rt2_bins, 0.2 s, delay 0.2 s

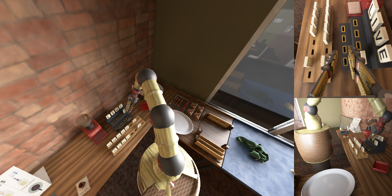R 618 -42 172, -14 60 -79, 97 23 1, 29. Base. Camera 43 143 1045, 52 -39 -76, -60 -80 0

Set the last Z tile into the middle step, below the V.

0 107 122 115 128 128 128 199 128 128 128
